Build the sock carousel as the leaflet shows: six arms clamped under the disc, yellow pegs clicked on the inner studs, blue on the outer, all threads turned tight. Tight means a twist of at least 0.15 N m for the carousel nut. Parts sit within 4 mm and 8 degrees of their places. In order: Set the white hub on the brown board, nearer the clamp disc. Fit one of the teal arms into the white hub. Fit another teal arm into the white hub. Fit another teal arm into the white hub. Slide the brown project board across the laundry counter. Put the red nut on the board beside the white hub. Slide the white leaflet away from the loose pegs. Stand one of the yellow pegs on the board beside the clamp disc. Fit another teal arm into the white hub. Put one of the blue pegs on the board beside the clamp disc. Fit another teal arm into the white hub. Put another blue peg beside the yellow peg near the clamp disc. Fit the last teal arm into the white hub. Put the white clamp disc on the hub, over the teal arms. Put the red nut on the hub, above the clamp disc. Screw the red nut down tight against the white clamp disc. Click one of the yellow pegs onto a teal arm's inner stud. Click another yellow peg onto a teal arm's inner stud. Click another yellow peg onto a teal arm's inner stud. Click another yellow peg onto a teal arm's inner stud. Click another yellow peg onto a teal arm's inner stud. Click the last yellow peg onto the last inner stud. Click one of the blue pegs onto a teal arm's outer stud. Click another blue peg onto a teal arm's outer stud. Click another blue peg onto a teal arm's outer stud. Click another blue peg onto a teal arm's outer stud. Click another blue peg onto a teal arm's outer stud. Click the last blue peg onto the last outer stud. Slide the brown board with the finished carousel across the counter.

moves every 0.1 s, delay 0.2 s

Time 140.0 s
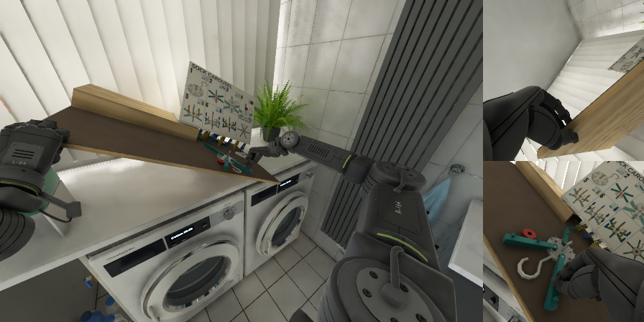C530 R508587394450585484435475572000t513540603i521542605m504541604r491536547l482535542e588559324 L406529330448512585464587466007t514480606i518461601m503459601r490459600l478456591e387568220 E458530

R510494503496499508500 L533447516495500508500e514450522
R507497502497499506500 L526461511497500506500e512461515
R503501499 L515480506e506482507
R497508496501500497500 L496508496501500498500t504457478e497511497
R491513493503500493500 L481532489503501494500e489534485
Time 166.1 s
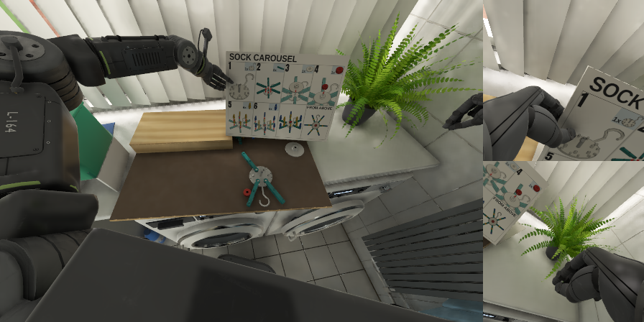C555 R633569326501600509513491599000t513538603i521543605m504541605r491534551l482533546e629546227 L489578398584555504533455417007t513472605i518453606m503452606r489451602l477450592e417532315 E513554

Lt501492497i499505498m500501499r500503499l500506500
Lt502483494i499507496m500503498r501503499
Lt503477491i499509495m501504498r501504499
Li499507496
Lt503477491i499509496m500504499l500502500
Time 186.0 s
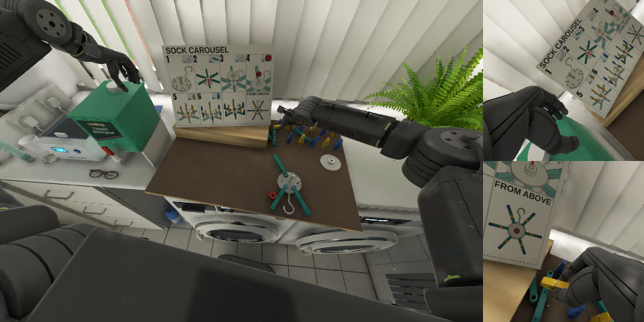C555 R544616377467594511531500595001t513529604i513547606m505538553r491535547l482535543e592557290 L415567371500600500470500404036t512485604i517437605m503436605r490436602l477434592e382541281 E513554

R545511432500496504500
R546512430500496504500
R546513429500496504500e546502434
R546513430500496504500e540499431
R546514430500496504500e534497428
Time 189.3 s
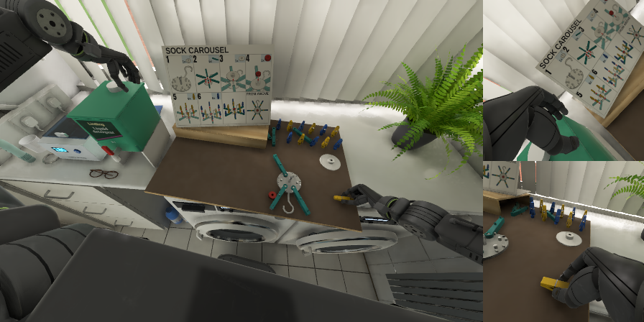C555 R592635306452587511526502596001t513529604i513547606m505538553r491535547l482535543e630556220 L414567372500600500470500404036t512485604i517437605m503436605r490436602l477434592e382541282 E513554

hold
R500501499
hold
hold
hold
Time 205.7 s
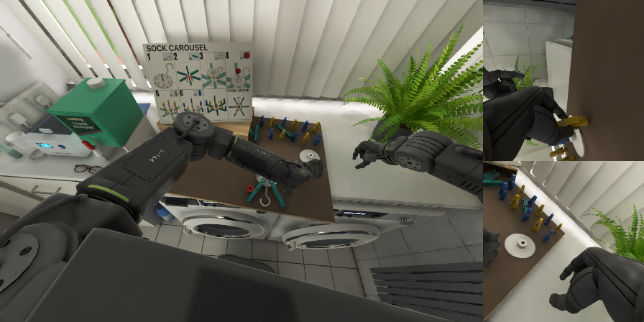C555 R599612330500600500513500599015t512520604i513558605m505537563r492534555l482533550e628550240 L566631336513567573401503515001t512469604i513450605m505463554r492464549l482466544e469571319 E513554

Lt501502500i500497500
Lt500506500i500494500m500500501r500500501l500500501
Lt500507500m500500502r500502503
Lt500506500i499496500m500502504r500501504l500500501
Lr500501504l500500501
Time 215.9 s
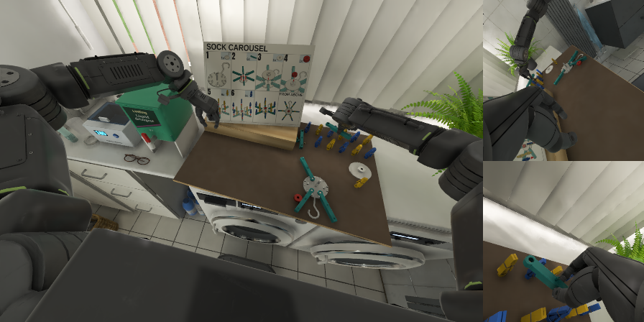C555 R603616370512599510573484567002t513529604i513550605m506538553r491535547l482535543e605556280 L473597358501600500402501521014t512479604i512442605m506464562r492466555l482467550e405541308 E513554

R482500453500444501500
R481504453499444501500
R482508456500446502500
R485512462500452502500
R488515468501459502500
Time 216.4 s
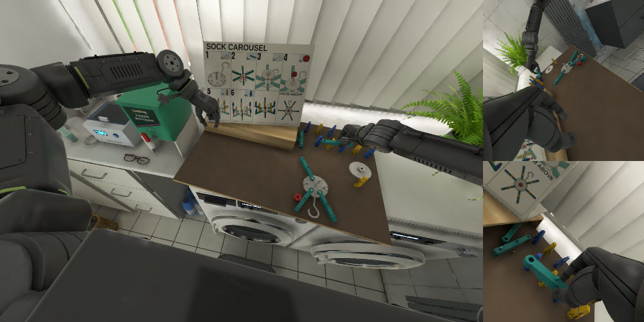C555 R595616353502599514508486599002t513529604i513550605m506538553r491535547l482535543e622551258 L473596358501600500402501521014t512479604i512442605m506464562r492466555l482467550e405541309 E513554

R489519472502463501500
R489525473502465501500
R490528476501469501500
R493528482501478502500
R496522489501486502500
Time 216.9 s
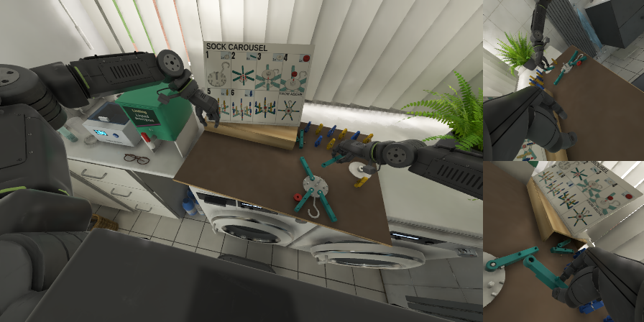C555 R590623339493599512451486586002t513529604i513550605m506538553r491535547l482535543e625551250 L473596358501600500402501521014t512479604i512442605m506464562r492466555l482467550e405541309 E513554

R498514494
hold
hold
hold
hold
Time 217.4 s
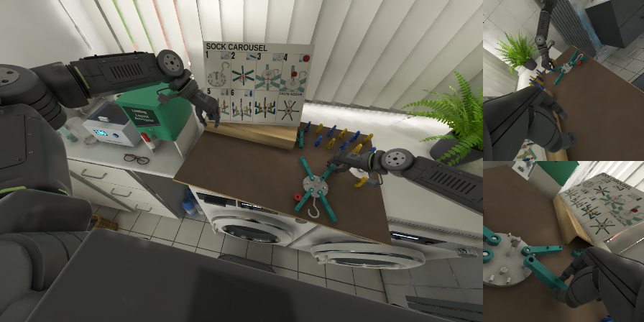C555 R588632335489599511434484574002t513529604i513550605m506538553r491535547l482535543e625560249 L473596358500600500402501521014t512479604i512442605m506464562r492466555l482467550e405541309 E513554

hold
hold
R499499499
hold
R499499500
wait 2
R499500499
hold
R499500498500500499500
R499500498499501498500
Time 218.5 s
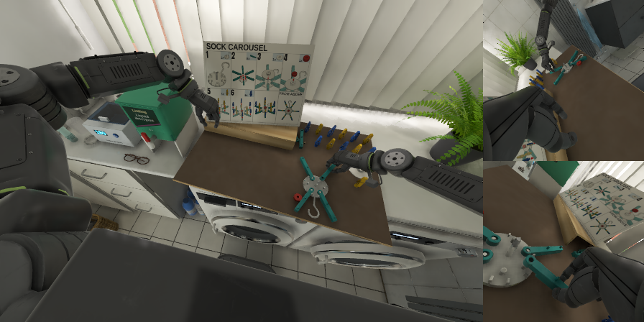C555 R588632335489599511434484573002t513529604i513550605m506538553r491535547l482535543e625560249 L473596358501600500402501521014t512479604i512442605m506464562r492466555l482467550e405541309 E513554

R500500498499502498500
R500502499499502498500
R500505498
R499506499
R499507499
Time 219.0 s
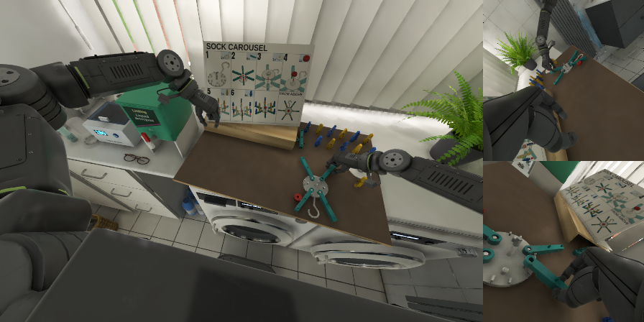C555 R588633335491599510435486575002t513529604i513550605m506538553r491535547l482535543e625559250 L473596358501600500402501521014t512479604i512442605m506464562r492466555l482467550e405541309 E513554

R499507499
R500507499
R500505499
hold
hold
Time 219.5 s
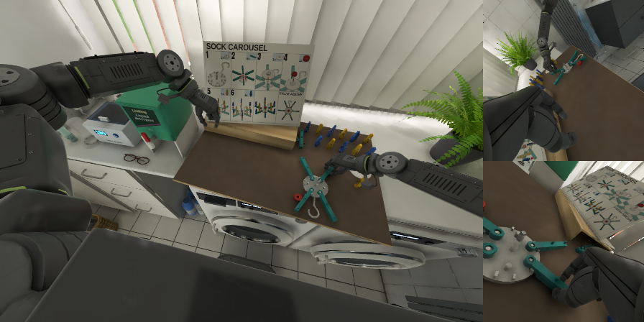C555 R588636335492599510435487575002t513529604i513550605m506538553r491535547l482535543e624560250 L473596358501600500402501521014t512479604i512442605m506464562r492466555l482467550e405541309 E513554

R500499499
hold
hold
hold
hold
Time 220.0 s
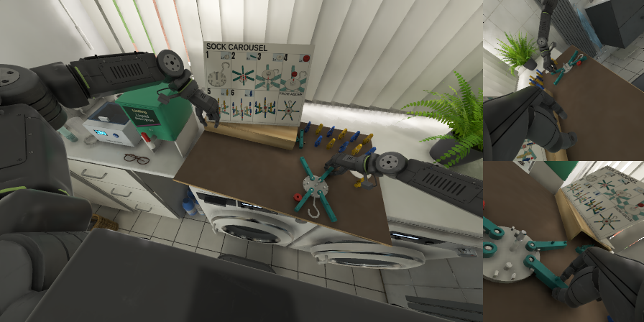C555 R588636335492599510435487575002t513529604i513550605m506538553r491535547l482535543e624561251 L473596358501600500402501521014t512479604i512442605m506464562r492466555l482467550e405541309 E513554

hold
Rt500508498i501492498r500501500
Rt500501500i500499500r500501500
Rt500499500i500501500r500499500
Rt500499500i500501500r500499500
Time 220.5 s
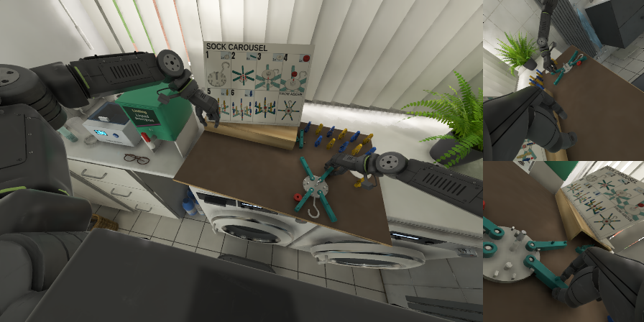C555 R588636335492599510435487575003t513529604i513551605m506538553r491536547l482535543e624561250 L473596358501600500402501521014t512479604i512442605m506464562r492466555l482467550e405541309 E513554

Rt500498500i500502500
Rt500497500
Ri500502500
Ri500500499
Rt500498500
hold
R500493498
R500477498
R499467499i500500501m500499502r500500501l500500501
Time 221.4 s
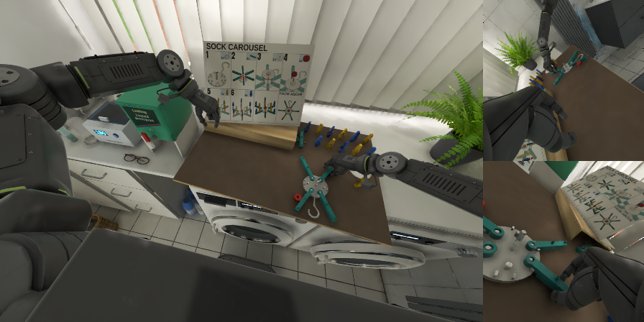C555 R588636335492599510435487575008t513525604i513553604m506538553r491535547l482535543e624561250 L473596358501600500402501521014t512479604i512442605m506464562r492466555l482467550e405541309 E513554

R499472499t500499500i500501501m500499504l500500502
Rm500500505r500499505l500499503
Ri500501500m500500504r500499504l501497503
Rl501499504
Rm500500502r500500502l501499503
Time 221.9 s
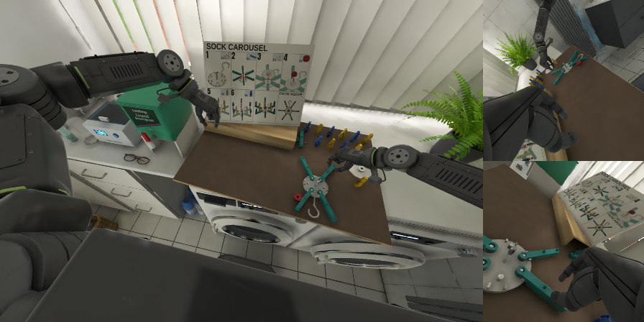C555 R588627335492599510435487575010t512523604i513555605m506537557r491534550l481534545e626557248 L473596358501600500402501521014t512479604i512442605m506464562r492466555l482467550e405541309 E513554

Rm500499503l500500501
Rt500497501i500504501m499499505r500500502
Rt500489502i500513502m499500515
Rt500477501i502522501m498515533
Rt500472499i505526499m499541540r500500501l501500501
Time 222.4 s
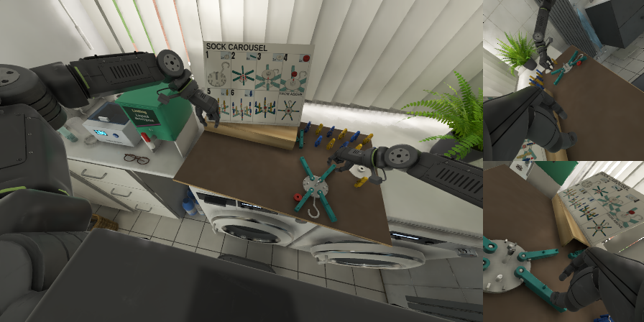C555 R588627335492599510435487575013t512522605i513558606m505536563r492534554l482533548e626557248 L473596358501600500402501521014t512479604i512442605m506464562r492466555l482467550e405541309 E513554

Rt500477497i505520497m500550527r500500502
Ri505511497m502534509r500500501l500500501
Ri503504499m502519501l500500501
Rm501508500
R499498500t500501500i500497501m500498500
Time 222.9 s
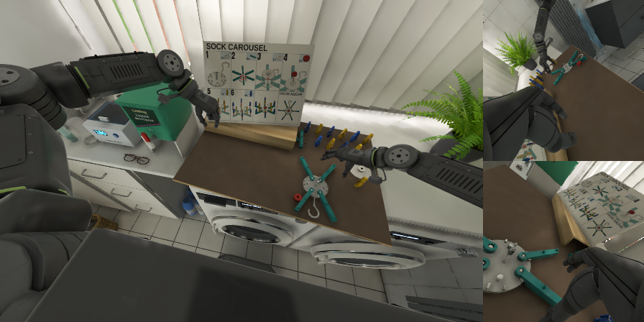C555 R588627335492599510435487575080t512490604i519588604m505584605r492534555l482533549e626557248 L473596358501600500402501521014t512479604i512442605m506464562r492466555l482467550e405541309 E513554

R498491511501507501500t500507501i500489501m500489499
R496482526502515502500t500512501i500487501m500489500
R493475540503524502500t500515501i500489500m500488500e490475530
R491472550505529502500t500512500i500490500m500488500e486473536
R489474556506533502500t500512500i500489500m500488500e483487538 Le502499501
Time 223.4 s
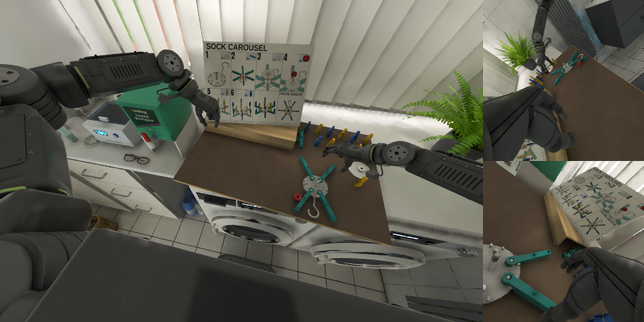C555 R587624340492599512443485581066t512499604i520577606m505578605r492534555l482533550e625556250 L473596358500600500402500521014t512479604i512442605m506464562r492466555l482467550e405541309 E513554

R488479561508535502500t500513500i500489500m500488500e480509538 Le502499501
R488485565509538502500t500512500i500489500m500493500
R489490570511541501500t500505500i500494500m500495500
R488495572512543500500t500503500i500496500m500497500
R488499572511543499500i500497499
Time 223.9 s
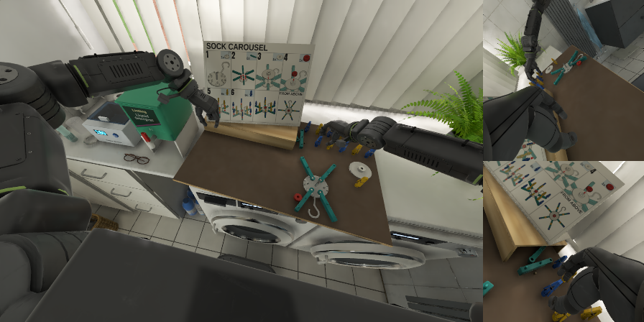C555 R583616364497598521486479597030t512518605i520560606m505561605r492534555l482533550e618552265 L473596358501600500402501521014t512479604i512442605m506464562r492466555l482467550e405540309 E513554

R488503564510538498500t501507499i500495499m500496499r500500499l500500499e433527555
R489507550508531498500t500501500i500500499m500499500r500501500l500501500e434521547
R492508533506522498500i500502500r500500501l500500501e446515534
R495506517t500498500r500500501l500500501e465509520
hold
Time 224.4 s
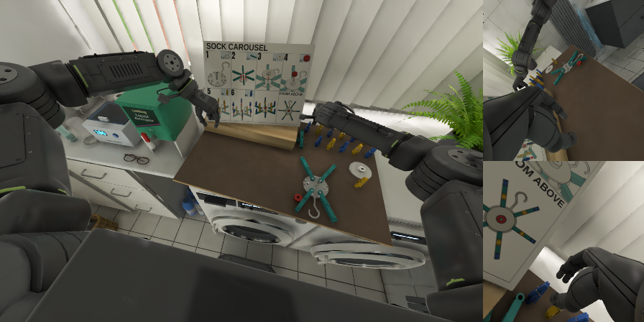C555 R580617390512595530535468588022t513522604i520556605m505557605r492534555l482533550e597564285 L473596358501600500402501521014t512479604i512442605m506464562r492466555l482467550e405540308 E513554

hold
hold
hold
hold
hold
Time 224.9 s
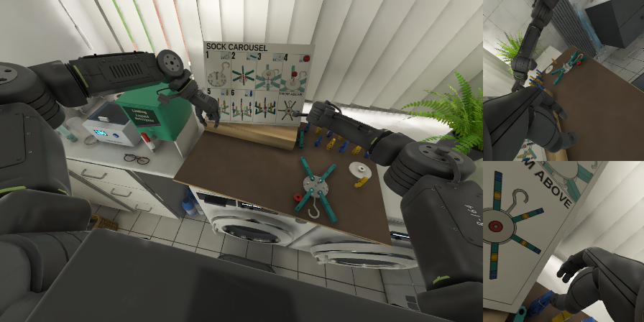C555 R579618394515594531541465584025t513520604i520558605m505558605r492534556l482533550e589566290 L473596358501600500402501521014t512479604i512442605m506464562r492466555l482467550e405540309 E513554

R501499498
hold
hold
R501499498
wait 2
R500509497500501500500
R501519497
R500526497
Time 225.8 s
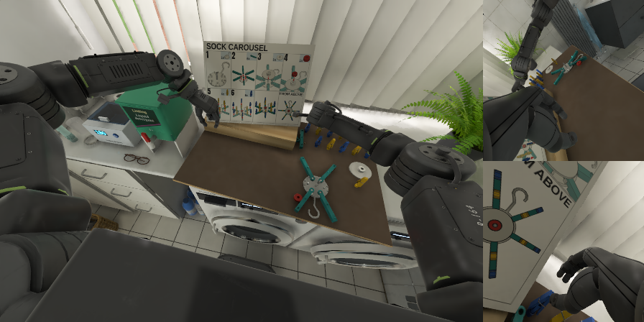C555 R579618393515594532541465584025t513520604i520558605m505558605r492534556l482533550e589566290 L473596358501600500402501521014t512479604i512442605m506464562r492466555l482467550e405540309 E513554

R501526498
R500526498
R500523498t500503500i500499500m500497500
R500518498t500505500i500496500m500495500
R500511498m500495500
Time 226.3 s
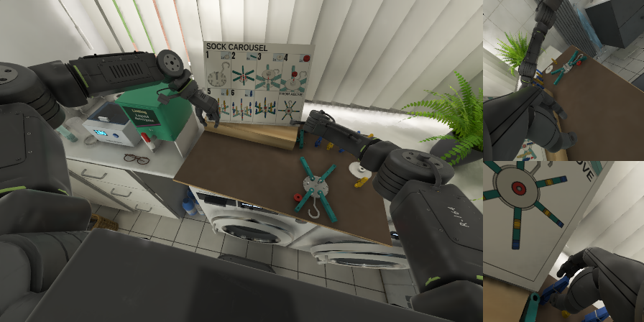C555 R579628393515594531541465584025t513520604i520558605m505558605r492534556l482533550e586571290 L473596358501600500402501521014t512479604i512442605m506464562r492466555l482467550e405540309 E513554

R500506498t500504500i500496500m500495500
Rt500503500i500496500m500495500
Rt500503500i500496500m500495500
Rt500504500i500496500m500495500
Rt500502500i500496500m500494499
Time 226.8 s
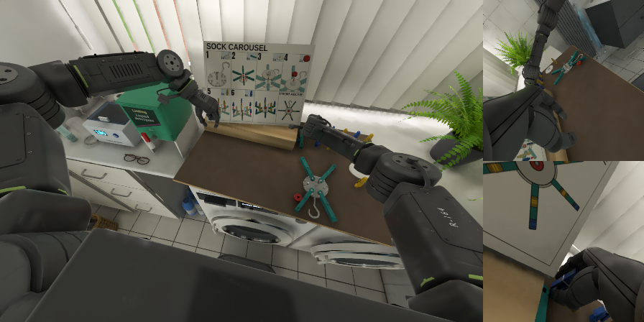C555 R579633393515594531541465584012t513526604i520552605m505550605r492534556l482533550e583574290 L473596358501600500402501521014t512479604i512442605m506464562r492466555l482467550e405540309 E513554

Rt500501500i500501500m500498499
Rt500506498i499498499m499497498r500500499l501500499
Rt501512496i499496498m499495497r500500497l501500498
Rt501514495i499494498m499494497
Rl501500498
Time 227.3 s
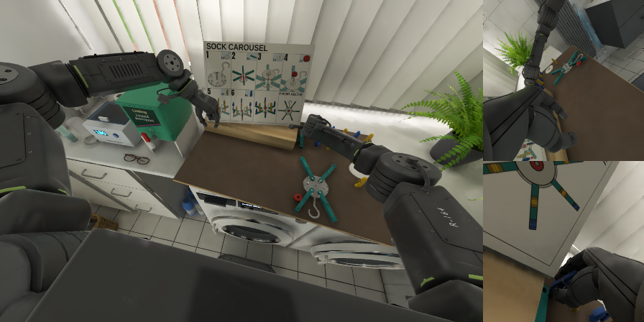C555 R579633393515594531541465584008t513528604i520550605m505547605r492534555l482533550e583574290 L473596358501600500402501521014t512479604i512442605m506464562r492466555l482467550e405540309 E513554

R501494498m500493497r500500498l501500498
R501487498r500500498
R501478498r500500498l500500498
R502472496e512484499
R506469489t500512496r500500498l500500498
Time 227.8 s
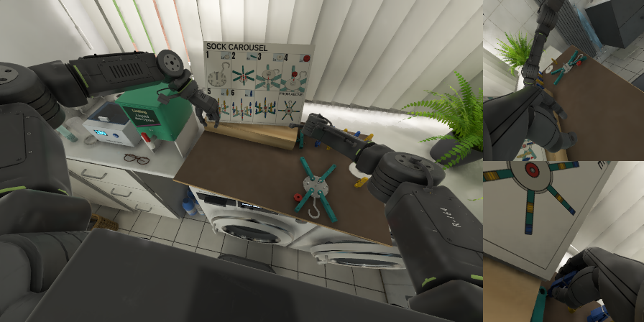C555 R579630393516594531542465584007t513529604i520550605m506547605r492534552l483533547e584574290 L473596358501600500402501521014t512479604i512442605m506464562r492466555l482467550e405540309 E513554

R513468479499499500500
R521470465498498501500r500500498l500501498
R529471452497497502500
R535474442496497502500e558479454
R538478436496497502500r500501499l500501499e555480448
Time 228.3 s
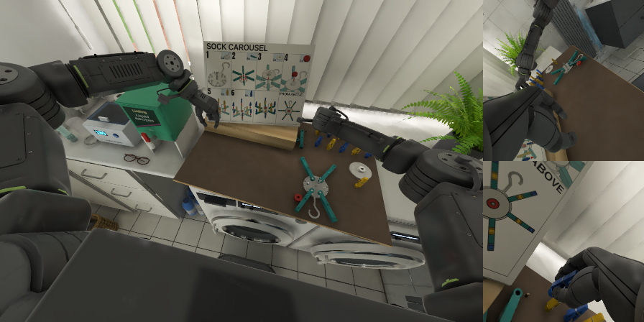C555 R584619386515594531541466585007t513529604i520550605m506547605r492533549l482533544e596567286 L473596358501600500402501521014t512479604i512442605m506464562r492466555l482467550e405540309 E513554

R539484433495497502500e550482443
R539490432495496502500e544486439
R540495432495496502500e538488436
R540499431495496502500r499501499e532489434
R540504432495496502500
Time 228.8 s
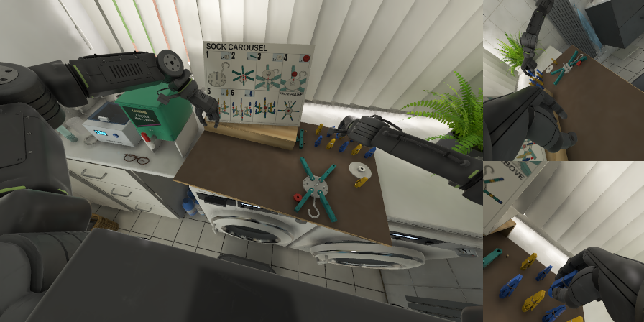C555 R599611361512596527537471588007t513529604i520549605m506547605r492534548l482535543e618559265 L473596358501600500402501521014t512479604i512442605m506464562r492466555l482467550e405540309 E513554

R539511433495496502500
R538519435495497502500
R537526436495497502500
R534531441495497502500
R529533448496497502500
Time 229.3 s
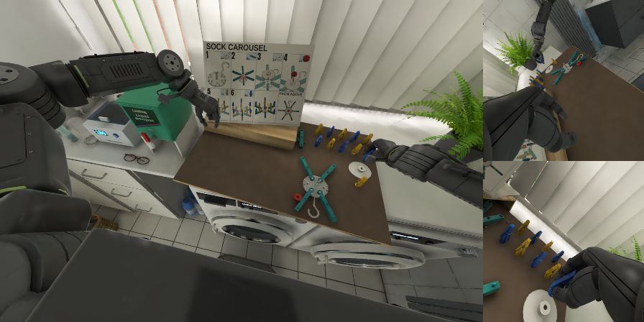C555 R614615334508597522533477591007t513529604i520549605m506547605r491535547l482535543e628556237 L473596358501600500402501521014t512479604i512442605m506464562r492466555l482467550e405540309 E513554

R522533460
R514530473498499501500
R508523485
R503514493
R500506497499500500500
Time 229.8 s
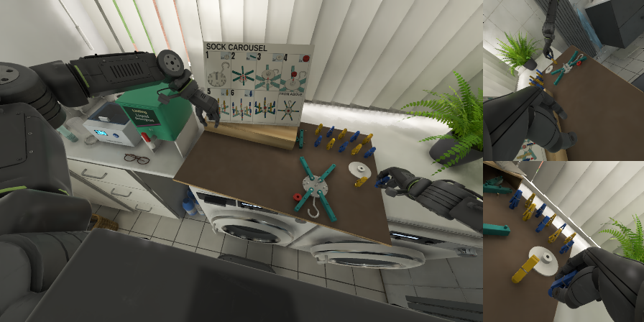C555 R624628317505598518531482593007t513529604i520549605m506547605r491535547l482535543e629555221 L473596359500600500402501521014t512479604i512442605m506464562r492466555l482467550e405540310 E513554

hold
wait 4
R499499500
hold
R499499500
R499499500
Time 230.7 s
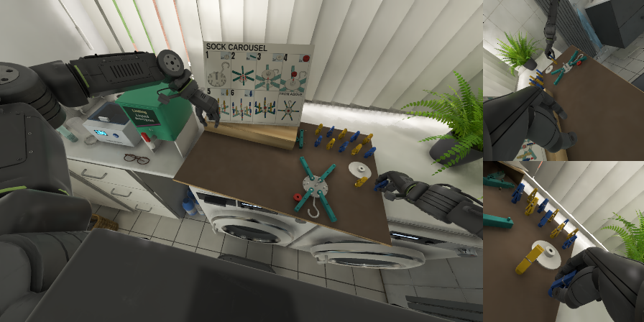C555 R625630316505599516531483594007t513529604i520549605m506547605r491535547l482535543e629556221 L473596358500600500402501521014t512479604i512442605m506464562r492466555l482467550e405540309 E513554

hold
hold
R499499499502492501500
R499499498502485501500
R499499498502486501500
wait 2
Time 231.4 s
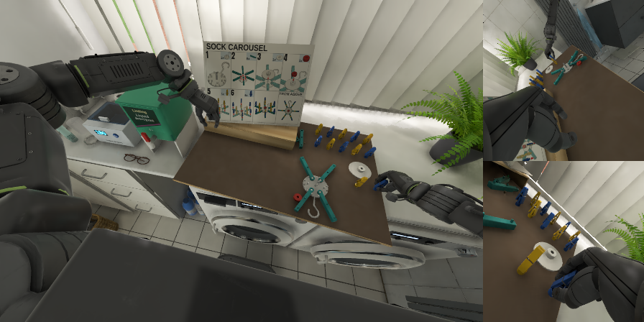C555 R625630316503598518524482595007t513529604i520549605m506547605r491535547l482535543e629556221 L473596358500600500402501521014t512479604i512442605m506464562r492466555l482467550e405540309 E513554

hold
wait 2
R500500499
R500501498
R500503498
R499504499
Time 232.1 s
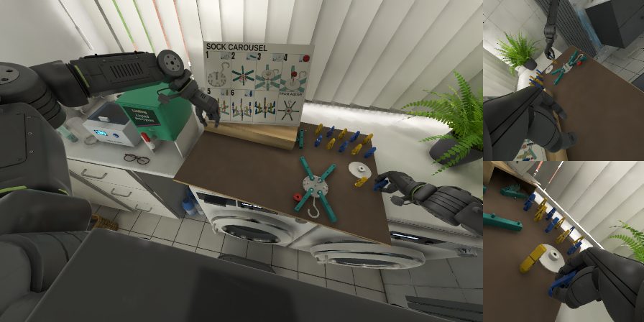C555 R625630316502598519518481597007t513529604i520549605m506547605r491535547l482535543e629555220 L473596358500600500402501521014t512479604i512442605m506464562r492466555l482467550e405540309 E513554

R499505499
R499506499
R499505499
hold
hold
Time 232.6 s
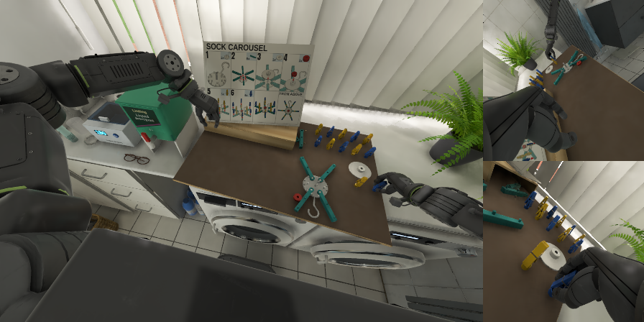C555 R625632316502598519518481597007t513529604i520549605m506547605r491535547l482535543e629556220 L473596358500600500402501521014t512479604i512442605m506464562r492466555l482467550e405540309 E513554

hold
Rt500509497i500497499m499495497r500501500 L499490499
Rt500503499i500499500m500498499 L500482499
Rt500499500i500501500m500501500r500499500 L500482499
Rt500499500i500501500m500501500r500499500
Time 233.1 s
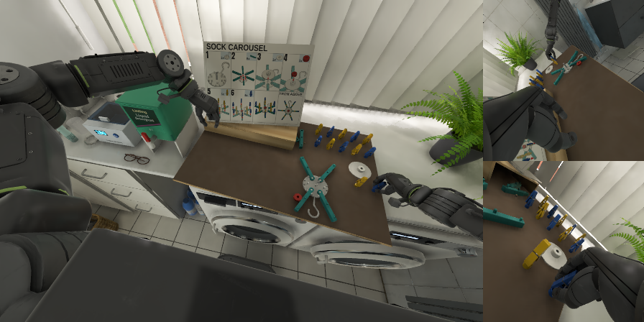C555 R625633316502598519518481597007t513529604i520549605m505547605r491535547l482535543e629556221 L473596358500600500402501521014t512479604i512442605m506464562r492466555l482467550e405540309 E513554

Rt500498500i500502500m500502500 L499495499
R499498499t500498500i500503500m500502500
R499490499t500494500i500506500m500507500r500500501l500500501 L499499499
R499479499i500506500m500509500l501498502
R499468500r500499505l500499504
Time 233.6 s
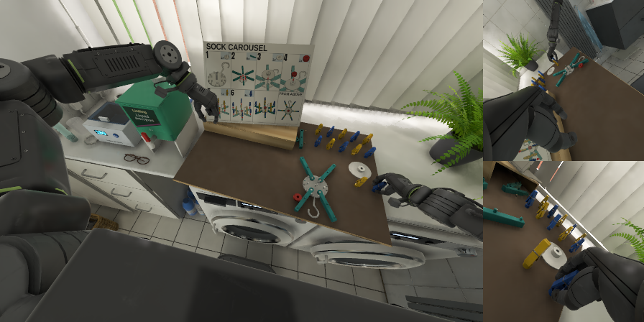C555 R625633316502598519518481597012t512526604i520552605m506550605r491535547l482535543e629556221 L473591358500600500402500521014t512479604i512442605m506464562r492466555l482467550e405538309 E513554

R499461501499499501500t500498500r500499504l500499503
R495458507496499501500
R491459515492498501500r500500502l500500501
R485467525487497501500l500500501
R482476530484496501500r500500502l501500501e501497545
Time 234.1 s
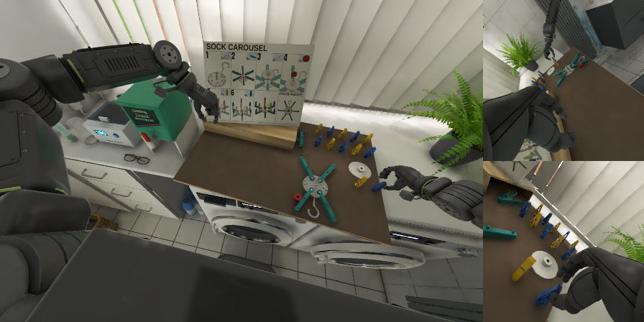C555 R624621317501598518517482597025t512521604i520558605m506558605r491534552l482533547e629553217 L473591358500600500402501521014t512479604i512442605m506464562r492466555l482467550e405538309 E513554

R484485524487496501500r500500502l501500501
Rl500500501
Rl500500501
Rr500500501l500500501
Rl500500501
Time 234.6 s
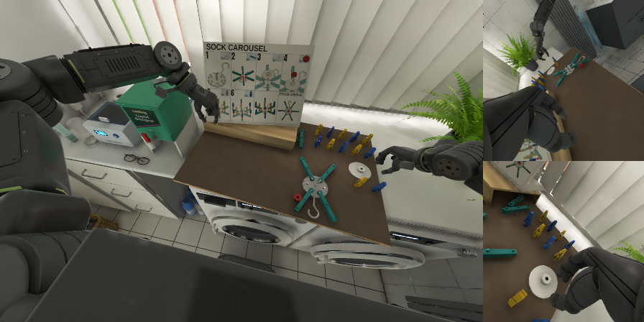C555 R619613325500600501513499599025t512520604i520558605m506559605r492534555l482533548e629553229 L473592358500600500402501521014t512479604i512442605m506464562r492466555l482467550e405538308 E513554

hold
hold
Rl501500501
L498500500
hold
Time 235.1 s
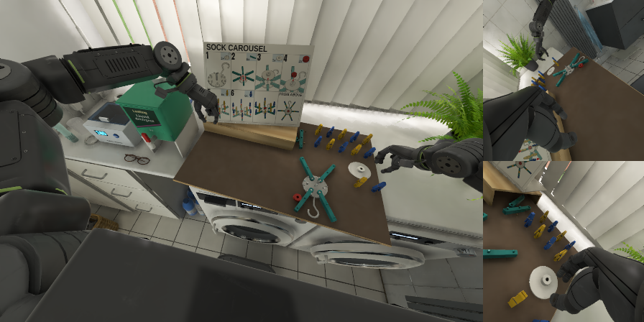C555 R619612326499600500513500599025t512520604i520558605m506559605r492534556l482533549e629553230 L473592358500600500402501521014t512479604i512442605m506464562r492466555l482467550e405538309 E513554

hold
hold
hold
B500499503
B498496512
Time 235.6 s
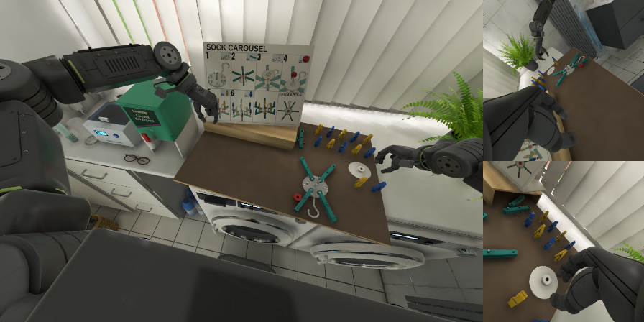C555 R619612326500600500513500599025t512520604i520558605m506559605r492534556l482533550e629553230 L473592359501600500402501521014t512479604i512442605m506464562r492466555l482467550e405539309 E513554

B496492525
B495488539
R500499498 B494484550
B493481559
B493479566
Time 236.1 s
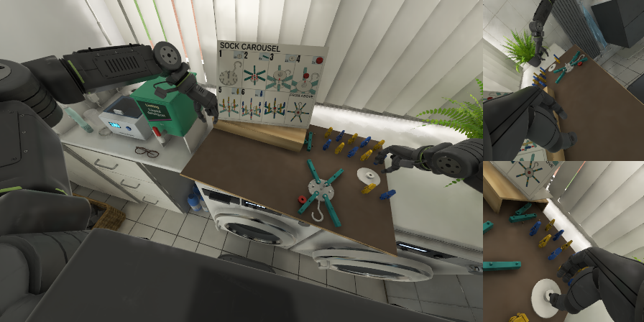C555 R619612325500600500513500599025t512520604i520558605m506559605r492534556l482533550e629553227 L473592358501600500402501521014t512479604i512442605m506464562r492466555l482467550e406539311 E513554

B492478571
B492477573
B492477573
B492478570
B492479564
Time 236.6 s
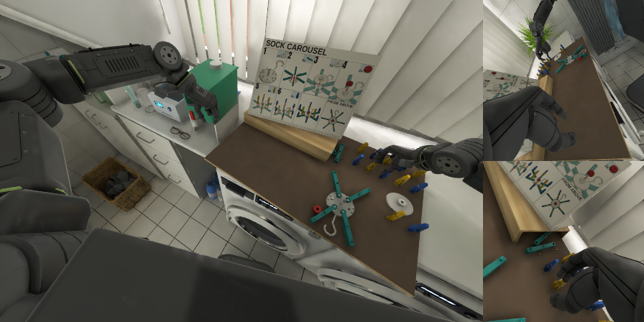C555 R619612326500600500513500599025t512520604i520558605m506559605r492534556l482533550e629553227 L473592359501600500402501521014t512479604i512442605m506464562r492466555l482467550e406539312 E513554

B493482556
B494485547
B496489535
B498493522
B499498509
